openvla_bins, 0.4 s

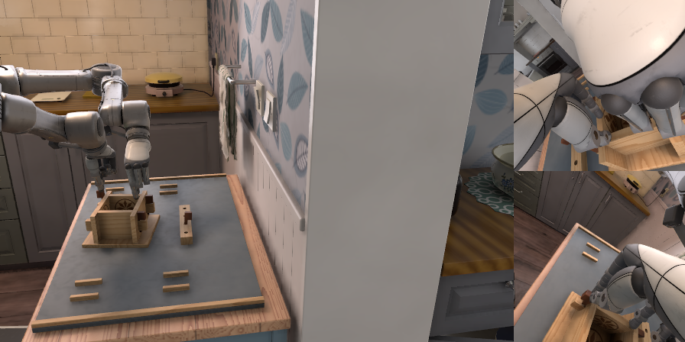R -442 43 1288, 0 93 37, -3 -37 93, 0, tips 18 45 134, 18 54 135, 7 47 75, -11 44 66. L -341 59 1274, 2 96 28, -22 -26 94, 13, tips 15 -30 134, 16 -71 136, 7 -47 80, -11 -43 71. Base. Camera 1467, 0 -93 -37

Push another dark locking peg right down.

128 142 133 128 128 128 0 128 128 128 128 128 128 128 128 126 128 129 126 128 128 128 128 128 128 41 128 128 128 128 128 128 128 128 128 128 128 128 128 128 128
